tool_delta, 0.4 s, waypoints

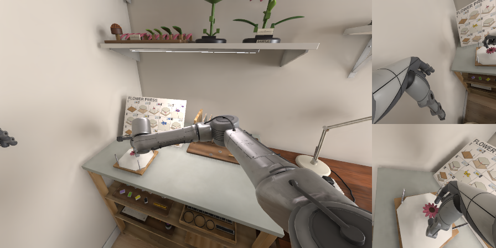R -275 496 544, -13 99 -7, -45 0 89, 28, tips 14 19 123, 17 79 124, 7 48 70, -11 46 62. L -512 253 263, 0 100 0, 45 0 -89, 104, tips 9 10 133, 25 -112 135, 6 -113 135, -11 -113 131. Base. Head -27 30. Camera 558, 0 51 86, 100 0 0

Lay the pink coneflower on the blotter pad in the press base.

R495500531500500500485t500505499i501495499m500500500r500499500 L500500500500500500500 B500500500
